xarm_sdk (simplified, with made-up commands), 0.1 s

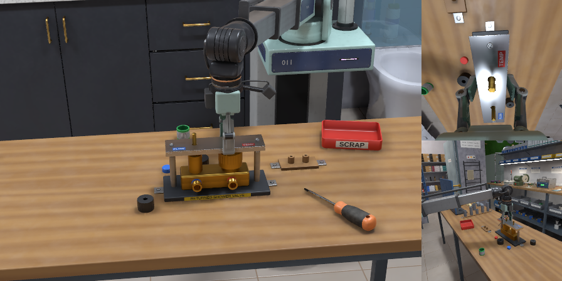R 831 -334 117, 0 0 -100, 100 0 0, 58. Base. Camera 2130 -461 798, -89 6 -46, 8 100 -2
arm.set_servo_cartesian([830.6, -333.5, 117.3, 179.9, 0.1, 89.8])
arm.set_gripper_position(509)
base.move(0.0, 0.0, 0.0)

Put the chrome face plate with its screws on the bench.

arm.set_servo_cartesian([830.6, -333.5, 123.2, 179.9, 0.2, 89.8])
arm.set_gripper_position(440)
base.move(0.0, 0.1, 0.0)
